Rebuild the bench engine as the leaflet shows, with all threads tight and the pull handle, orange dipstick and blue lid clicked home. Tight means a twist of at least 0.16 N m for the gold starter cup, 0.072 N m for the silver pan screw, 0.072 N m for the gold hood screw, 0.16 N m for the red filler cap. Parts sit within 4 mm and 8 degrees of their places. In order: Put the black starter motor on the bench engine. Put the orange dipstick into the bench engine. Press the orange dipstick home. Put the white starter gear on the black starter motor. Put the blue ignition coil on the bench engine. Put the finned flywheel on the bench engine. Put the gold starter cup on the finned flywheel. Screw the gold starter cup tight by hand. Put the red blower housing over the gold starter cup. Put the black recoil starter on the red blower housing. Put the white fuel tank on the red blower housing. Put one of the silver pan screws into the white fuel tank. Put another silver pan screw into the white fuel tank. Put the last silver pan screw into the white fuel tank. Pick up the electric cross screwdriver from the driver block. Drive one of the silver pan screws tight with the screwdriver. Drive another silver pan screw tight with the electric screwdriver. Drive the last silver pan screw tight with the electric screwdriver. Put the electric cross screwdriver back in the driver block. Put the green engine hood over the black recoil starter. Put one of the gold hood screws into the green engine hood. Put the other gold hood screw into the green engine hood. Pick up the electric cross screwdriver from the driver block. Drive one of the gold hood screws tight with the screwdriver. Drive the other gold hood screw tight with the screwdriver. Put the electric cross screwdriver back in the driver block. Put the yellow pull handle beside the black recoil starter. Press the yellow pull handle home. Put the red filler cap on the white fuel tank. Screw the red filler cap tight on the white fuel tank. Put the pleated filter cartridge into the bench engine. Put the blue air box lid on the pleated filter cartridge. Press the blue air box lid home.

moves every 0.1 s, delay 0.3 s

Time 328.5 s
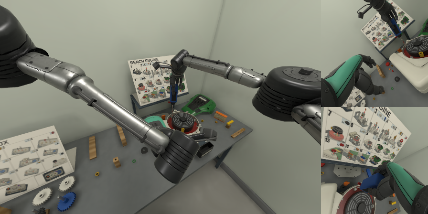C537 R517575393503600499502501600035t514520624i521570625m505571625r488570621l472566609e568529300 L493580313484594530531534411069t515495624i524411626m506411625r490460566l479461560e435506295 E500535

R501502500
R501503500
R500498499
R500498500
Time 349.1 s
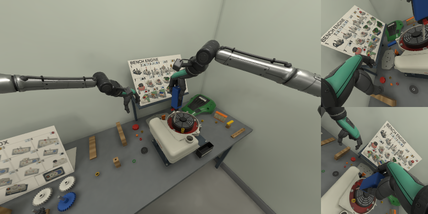C537 R518563361500600502447498585035t515521624i522571626m505572626r487569621l472566609e597530287 L462587370504600508457509410069t515495624i524411626m506411625r490460566l479461560e395520282 E500535

B497517524
B496523534
B495529543
B494534551
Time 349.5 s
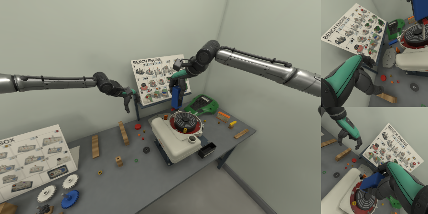C537 R518563361500600502447498585035t515521624i522571626m505572626r487569621l472566609e597530286 L461587370504600508457509410069t515495624i524411626m506411625r490460566l479461560e395520283 E500536

B492539557
B491543564
B490547570
B489550575
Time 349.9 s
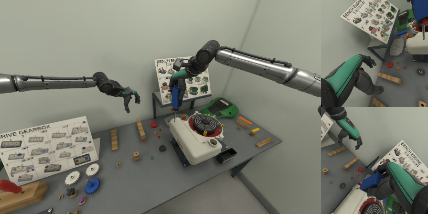C537 R518563361500600502447498585035t515521624i522571626m505572626r487569621l472566609e600530285 L461587370504600508457509410069t515495624i524411626m506411625r490460566l479461560e398520284 E500535

B488553578
B488555580
B487555582
B487555583
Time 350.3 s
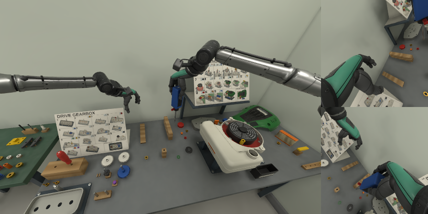C537 R518563361500600502447499585035t515521624i522571626m505572626r487569621l472566609e601530284 L461587370504600508457509410069t515495624i524411626m506411625r490460566l479461560e399520285 E500536

B488554582
B488553579
R501498498 B489551576
B490549572
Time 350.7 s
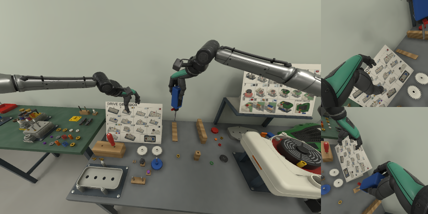C537 R518563361500600502447499585035t515521624i522571626m505572626r487569621l472566609e602530284 L462587370504600508457509410069t515495624i524411626m506411625r490460566l479461560e400520285 E500536

B491545567
B491541561
B492537554
B494532546
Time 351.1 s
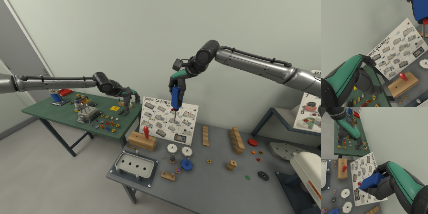C537 R518563361500600502447499585035t515521624i522571626m505572626r487569621l472566609e598530287 L462587370504600508457509410069t515495624i524411626m506411625r490460566l479461560e396520282 E500535

R503498499500500501500 B496525538
Re501498499 B497519529
B498513520
R504499500 B499507510
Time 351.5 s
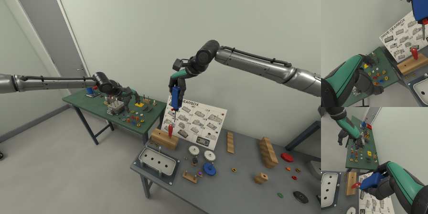C537 R518563361500600502447499585035t515521624i522571626m505572626r487569621l472566609e600530286 L462587370505600508457509410069t515495624i524411626m506411625r490460566l479461560e398520284 E500535

hold
hold
hold
hold
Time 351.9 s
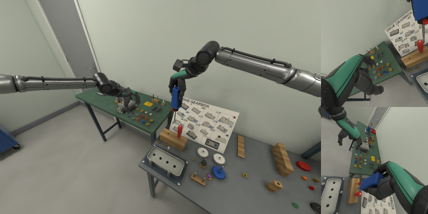C537 R518564361500600502447498585035t515521624i522571626m505572626r487569621l472566609e598530287 L462587370504600508457509410069t515495624i524411626m506411625r490460566l479461560e396520282 E500535

hold
hold
hold
hold
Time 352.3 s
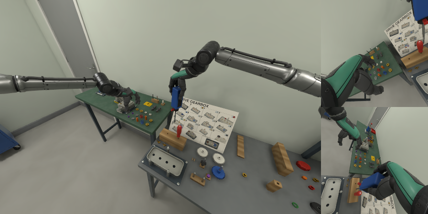C537 R518564361499600502447498585035t515521624i522571626m505572626r487569621l472566609e597530287 L462587370504600508457509410069t515495624i524411626m506411625r490460566l479461560e395520282 E500535

R501500500
R499507504500497500500
R497516509500493500500
R494528516500488499500t505548477i498472489m500485494r502493498
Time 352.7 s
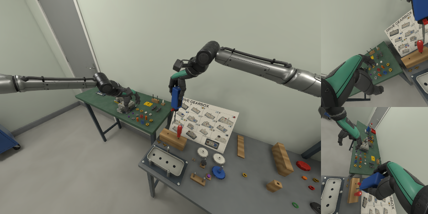C537 R518564361499600502447498585035t515521624i522571626m505572626r487569621l472566609e597530287 L462587370504600508457509410069t515495624i524411626m506411625r490460566l479461560e395520282 E500535

R492537522501484499500
R491543525501482500500
R492543525501482500500
R492543524501482500500
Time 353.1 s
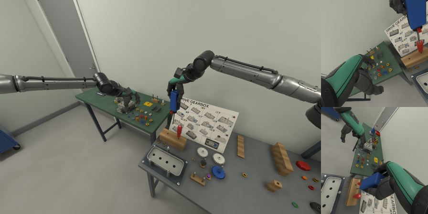C537 R517571365500600502439499579035t515521624i521571625m505572626r487569621l472566609e595533290 L462587370504600508457509410069t515495624i524411626m506411625r490460566l479461560e395520282 E500535

R492543521501483500500e470521512
R494543516501489500500
R496539511501495500500
R498529505
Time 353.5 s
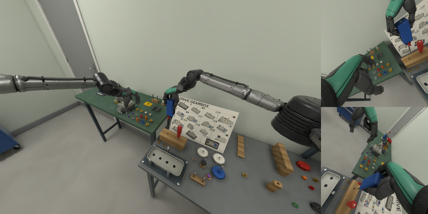C537 R513592377500600502418499558035t516521624i520571625m504571626r487569621l472566609e585544295 L462587370504600508457509410069t515495624i524411626m506411625r490460566l479461560e395520282 E500535

R499516501
R500505499t503548477i500472490m500485495r502494499
R500500499
hold
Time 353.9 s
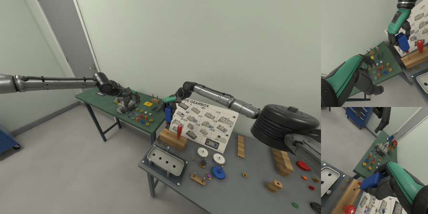C537 R511607381500600502414499551035t516521624i520571625m504571626r487569621l472566609e576552297 L462587370504600508457509410069t515495624i524411626m506411625r490460566l479461560e395520282 E500535

hold
hold
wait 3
Rt502548477r502493498
R500500499
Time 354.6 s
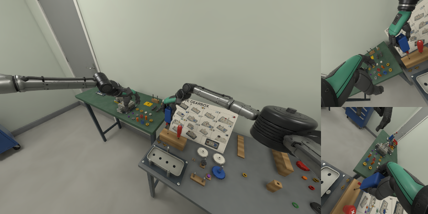C537 R511608381500600503414498552035t515521624i519571625m504571626r487569622l472566609e576553297 L462587370504600508457509410069t515495624i524411626m506411625r490460566l479461560e395520282 E500535

R500503498500499499500
R501504497
R500504497
R500504499
R500504500
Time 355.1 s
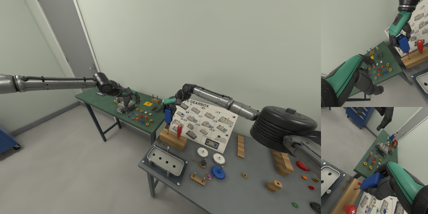C537 R511609380500600502414499551035t515521624i519571625m504572626r487569622l472566609e576553297 L462587370504600508457509410069t515495624i524411626m506411625r490460566l479461560e395520282 E500535

R500503501
R500503501
R500503501
R500503500
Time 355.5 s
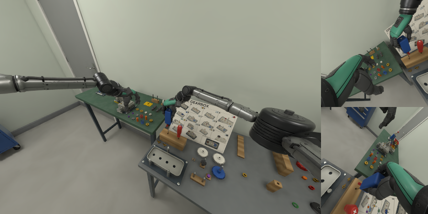C537 R512612380501600502414499551035t515521624i519571625m504572626r487569622l472566609e576554297 L462587370504600508457509410069t515495624i524411626m506411625r490460566l479461560e395520282 E500535

R500503500
R500503499
R500503499
hold
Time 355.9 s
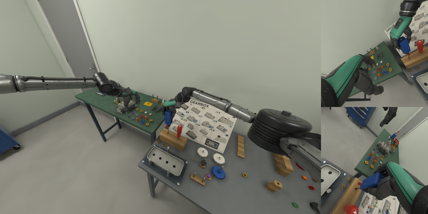C537 R512613380500600502414499551035t515521624i519571625m504572626r487569622l472566609e575555297 L462587370504600508457509410069t515495624i524411626m506411625r490460566l479461560e395520282 E500535

hold
R500508500
R500516500
R500525499500500500500t502548478i501472490
R500523500
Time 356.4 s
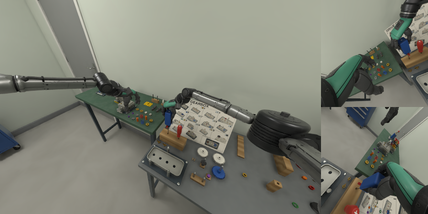C537 R512615381500600502414499551035t515521624i519571625m504572626r487569622l472566609e574556297 L462587370504600508457509410069t515495624i524411626m506411625r490460566l479461560e395520282 E500535

R500519499e495506499
R500514499t500538486i500479493m500489496r501494499e495503500
R500507500t500514497i499493498m500496499r500498500
Rt501499500i499501500m499500500r499500500l500501500
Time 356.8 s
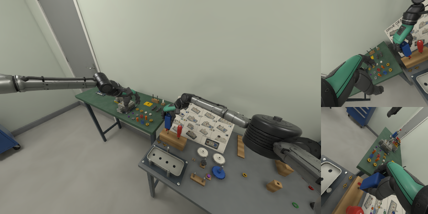C537 R512624380500600502414499551035t514521624i521571625m504572626r488570622l472566609e572560296 L462587370504600508457509410069t515495624i524411626m506411625r490460566l479461560e395520282 E500535

Rt501499500i499502500m500501500r500501500l500502500
Rt501499500i500502500m500502500r501502500l500503500
Rt500499500i500502500m500502500r501503500l500503500
Rt500495499i500505500m500505499r500506499l500507500
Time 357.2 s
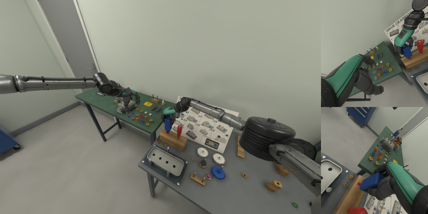C537 R512628381500600503414499551037t513520624i521571625m504572626r487571622l472566609e570561296 L462587370504600508457509410069t515495624i524411626m506411625r490460566l479461560e395520282 E500535

Rt501491499i500510500m500509499r500511499l500513500
R500498499t501489500i500514500m500513500r500514500l500517500
R500490499t501491500i500512500m500511500r500511500l501512500
R500481500i500505500m500505500l501506500
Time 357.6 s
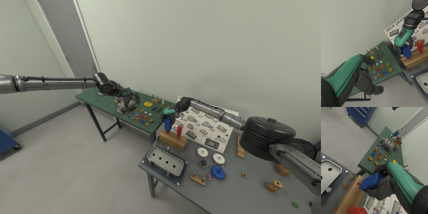C537 R511628381500600503414499551044t514517624i520575625m504576626r488574622l472570609e570561297 L462587370504600508457509410069t515495624i524411626m506411625r490460566l479461560e395520282 E500535

R500471500t500499500
R500467500
R501472500l500501500
R500483500
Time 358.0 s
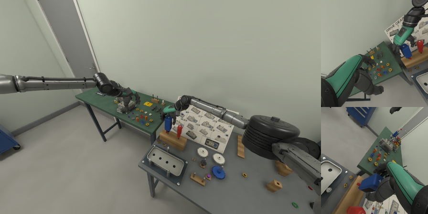C537 R511624380500600503414499551068t515506624i520589626m504588626r487588622l473587609e572559297 L462587370504600508457509410069t515495624i524411626m506411625r490460566l479461560e395520282 E500535

R500492500l500501500
R500497500l500502500
hold
hold
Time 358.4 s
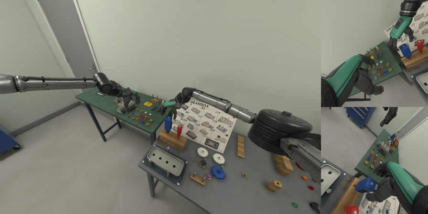C537 R511613381500600503414499551067t515506624i520588626m504588626r487588622l473588609e575555297 L462587371504600508457509410069t515495624i524411626m506411625r490460566l479461560e395520282 E500535

hold
Rt500498500i501502500m500501500r500498500
Rt500493501i502508501m501505501r500484496l500495501
Rt500486500i502511500m502512500r501464481l504468497
